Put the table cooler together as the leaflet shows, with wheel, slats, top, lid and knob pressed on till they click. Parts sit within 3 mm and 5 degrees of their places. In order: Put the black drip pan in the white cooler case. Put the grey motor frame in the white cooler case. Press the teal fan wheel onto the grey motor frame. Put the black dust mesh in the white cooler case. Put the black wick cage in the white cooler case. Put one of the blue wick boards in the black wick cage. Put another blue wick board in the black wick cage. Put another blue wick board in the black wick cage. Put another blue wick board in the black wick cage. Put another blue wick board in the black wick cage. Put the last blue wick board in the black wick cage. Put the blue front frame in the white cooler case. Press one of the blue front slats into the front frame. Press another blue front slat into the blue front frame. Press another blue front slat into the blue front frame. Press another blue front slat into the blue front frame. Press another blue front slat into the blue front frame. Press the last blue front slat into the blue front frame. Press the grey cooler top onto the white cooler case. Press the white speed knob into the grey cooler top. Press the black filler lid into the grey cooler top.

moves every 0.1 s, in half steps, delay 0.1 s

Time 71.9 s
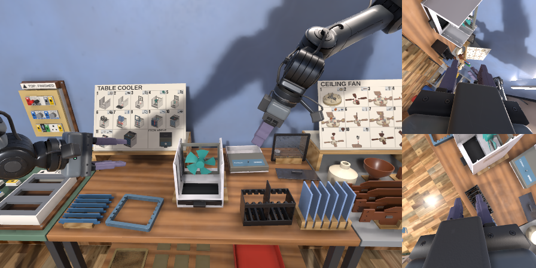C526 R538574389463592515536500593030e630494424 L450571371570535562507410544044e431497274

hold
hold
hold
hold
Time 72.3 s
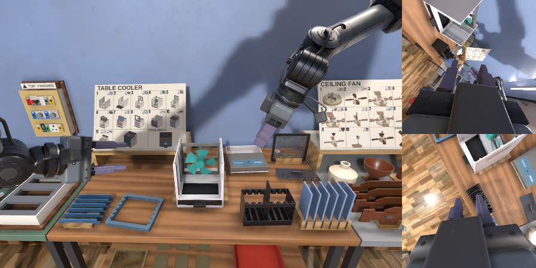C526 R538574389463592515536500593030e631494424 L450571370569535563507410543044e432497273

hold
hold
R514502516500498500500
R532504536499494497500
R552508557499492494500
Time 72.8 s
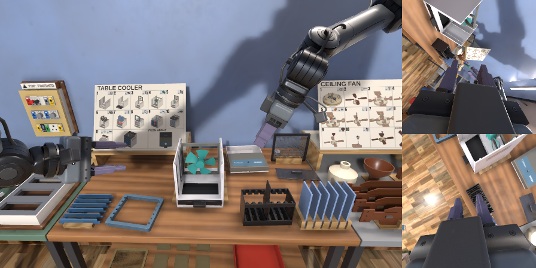C526 R541574391463592514534500594030e634491424 L450571370570535563507410543044e432497273

R563512574499490494500
R568514581499490494500
R566518583500490496500
R563522581499490497500
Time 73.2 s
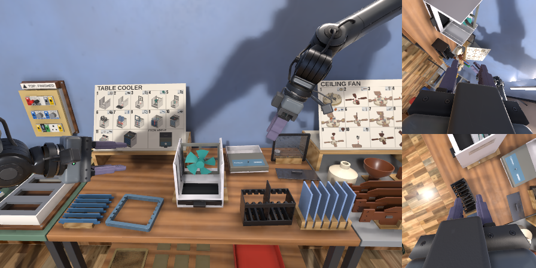C526 R554577407466593511528499596030e647479423 L451571370570535563506410543044e432497273

R561526584498490496500e530460497
R560526586499490494500e519466500
R558526585500492496500
R559528583499494497500
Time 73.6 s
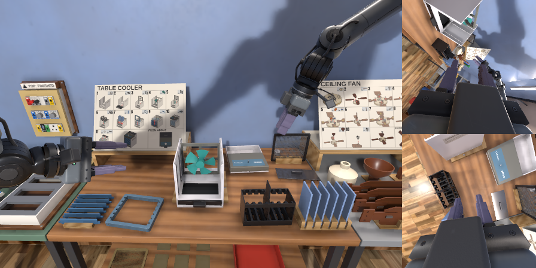C526 R567582425468594507520499598030e653472422 L450571370570535563506410543044e432497273

R561528584499494497500
R563524585499494497500
R561524584499496497500
R559524583499496497500
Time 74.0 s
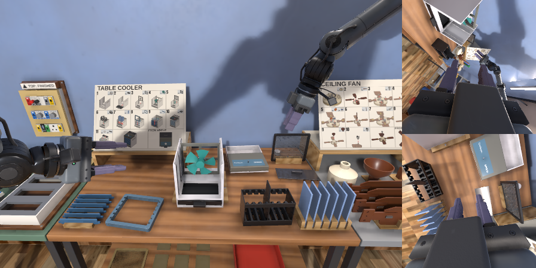C526 R581588444469595505515500599030e654470422 L451571370570535563506410543044e432497273

R559526583499496497500
R561526584499496497500
R559528583499494497500e470512519
R552534579500492496500
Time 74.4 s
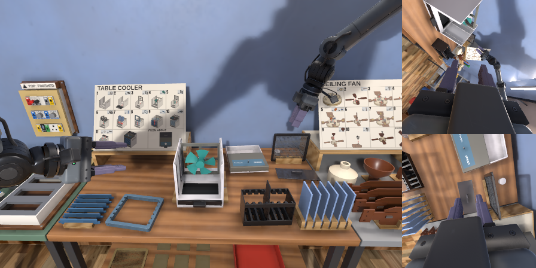C526 R594594463471596503512500599030e649473424 L451571370570535563506410543044e432497273

R543538571501490494500
R527538544500492496500
R511530523499494497500
R504518509
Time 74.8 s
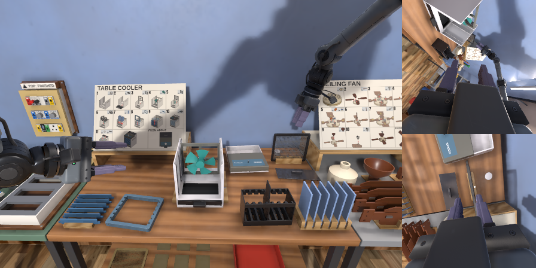C526 R602602475473596501505500600030e640479428 L451571370570535563506410543044e432497273

R501506503501500498500
hold
hold
R492534502
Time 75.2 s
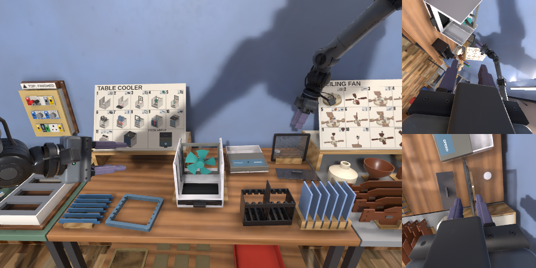C526 R602604476474597501505500600030e639480428 L451571370570535563506410543044e432497273

R483566504
R480562497
R490538501503500499500
R501516503
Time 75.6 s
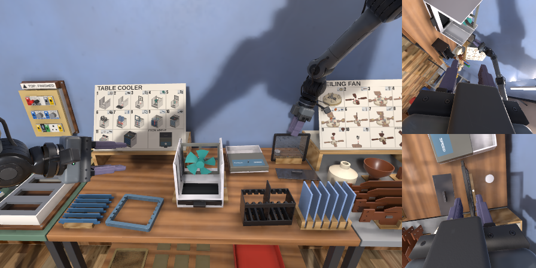C526 R599614476474597501505500600030e629489427 L450571370569535563507410543044e432497273

hold
R498500499
R498500499500500500470
hold
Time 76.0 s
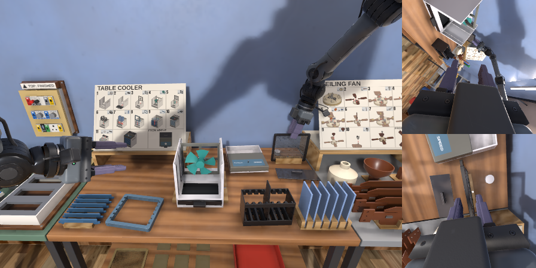C526 R599616477474597502505499600030e629490427 L451571370570535563506410543044e432497273

hold
hold
hold
hold
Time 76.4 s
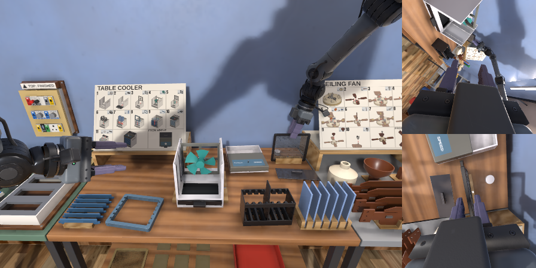C526 R599616477474597502505499600009e629490427 L451571370570535563506410543044e432497273

hold
hold
R500498500
R500484500
R497464501
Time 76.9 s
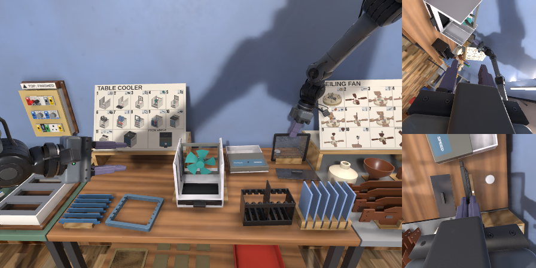C526 R599614476474597502505499600006e630489427 L450571370570535563506410543044e432497273

R484436495
R463418487
R442416481
R426424478e517458510
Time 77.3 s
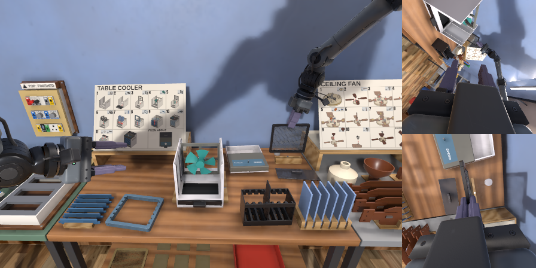C526 R592598474474597503505499600006e640478428 L451571370570535563506410543044e432497273

R415432481
R409442484
R403448485
R401454486
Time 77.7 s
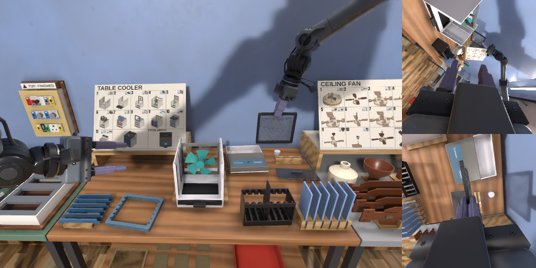C526 R572585470474597502505499600006e637473431 L451571370570535563506410543044e432497273

R399456489
R397460488e443498524
R398460487
R397462484
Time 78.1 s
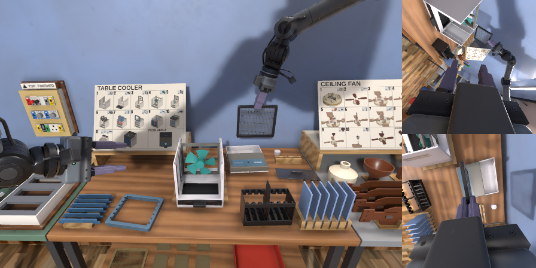C526 R550576467474597502505499600006e626473436 L451571370570535563506410543044e432497273

R398466482
R397468481
R397470477
R397472472e417498510
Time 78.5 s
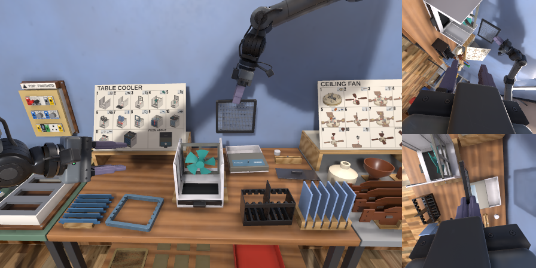C526 R527568463474597502505499600006e610475439 L451571370570535563506410543044e432497273

R398476468e414496506
R398480468e411500500
R400490464e411504492
R410502466499498502500
